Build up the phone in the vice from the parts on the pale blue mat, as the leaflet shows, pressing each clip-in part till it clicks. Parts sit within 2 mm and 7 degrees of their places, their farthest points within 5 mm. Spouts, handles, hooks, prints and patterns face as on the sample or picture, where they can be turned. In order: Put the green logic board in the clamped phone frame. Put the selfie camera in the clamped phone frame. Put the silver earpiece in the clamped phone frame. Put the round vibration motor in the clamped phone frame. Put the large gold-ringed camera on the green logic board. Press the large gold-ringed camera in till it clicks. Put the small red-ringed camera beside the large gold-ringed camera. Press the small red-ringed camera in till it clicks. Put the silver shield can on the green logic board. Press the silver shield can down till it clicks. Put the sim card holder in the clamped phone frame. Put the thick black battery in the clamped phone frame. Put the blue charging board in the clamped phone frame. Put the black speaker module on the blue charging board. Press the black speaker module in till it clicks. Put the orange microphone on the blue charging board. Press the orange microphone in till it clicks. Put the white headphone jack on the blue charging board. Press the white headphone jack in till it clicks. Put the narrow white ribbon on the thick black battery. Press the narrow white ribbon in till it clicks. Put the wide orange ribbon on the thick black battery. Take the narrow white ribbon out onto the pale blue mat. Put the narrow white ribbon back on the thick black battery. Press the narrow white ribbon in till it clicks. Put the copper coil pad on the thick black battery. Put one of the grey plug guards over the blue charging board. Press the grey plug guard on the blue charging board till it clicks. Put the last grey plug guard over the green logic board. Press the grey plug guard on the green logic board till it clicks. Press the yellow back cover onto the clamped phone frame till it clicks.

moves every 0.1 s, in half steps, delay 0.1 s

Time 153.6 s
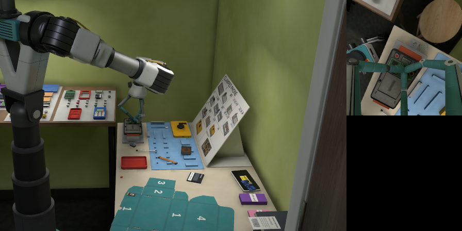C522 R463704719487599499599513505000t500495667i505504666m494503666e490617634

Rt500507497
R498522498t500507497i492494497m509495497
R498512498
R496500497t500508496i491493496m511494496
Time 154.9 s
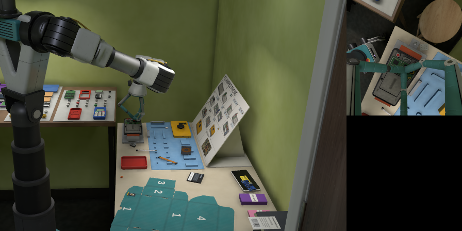C522 R463702719487599499599513505000t500497667i505503667m494502667e491616634

R502482512500504488500t500487500i509505500m491507500
R506482525498508475500t500483501i513508501m487509501
R510486538497510465500
R516488545498512459500t500495501i506503501m495503501
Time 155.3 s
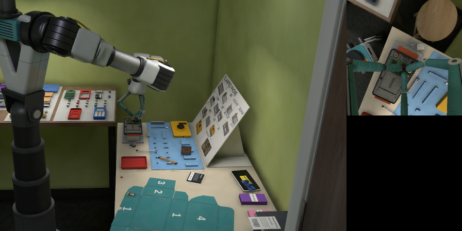C522 R464700721496600498600504502023t500481667i515509667m485509667e490613639

R517494545498512457500
R520500543498514457500
R520510539498514457500
R524522532498514457500
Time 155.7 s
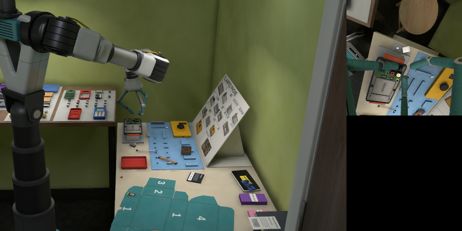C522 R470699729522598496597478494029t500479667i518510667m482511667e483610652

R522530526498512457500
R517540519498512457500
R508540513499510465500
R503534507501506480500
